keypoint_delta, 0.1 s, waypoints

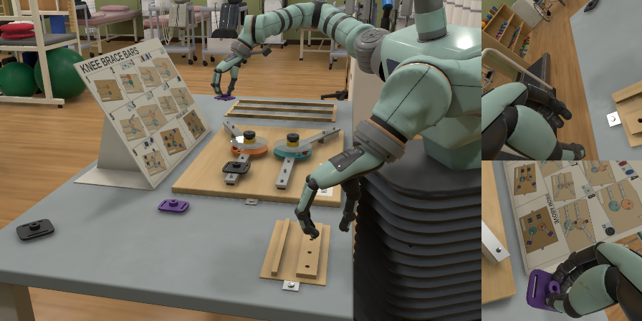R -46 328 1353, -2 100 1, -91 -2 -41, 11, tips 13 32 104, 20 58 105, 5 53 106. L 113 312 545, 0 100 0, 98 0 20, 31, tips 12 -18 105, 20 -61 106, 5 -61 106. Base. Camera 432, 0 37 93, 100 1 0

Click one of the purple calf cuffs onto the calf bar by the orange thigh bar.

R508500461492500497516500499t500507498i499499500m500496498 L500500500495500499504500501t500500500i500500500m500500500 B500500500
